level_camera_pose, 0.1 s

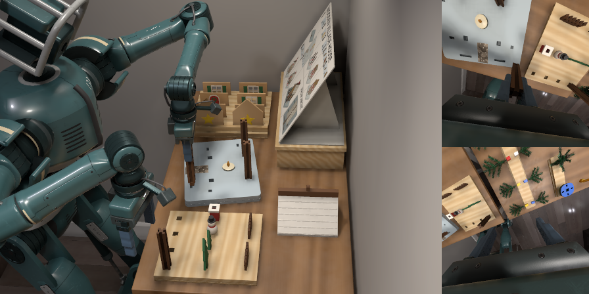R -215 873 887, 0 100 0, -31 0 -95, 84. L -151 1024 1340, 0 100 -1, -3 -1 -100, 19. Base. Camera 1202, -4 60 80, 100 6 0
R446718472500600500469500405084 L462756585500600499497499400019 B500500500

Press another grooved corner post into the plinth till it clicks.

L465757597500600499499499400000
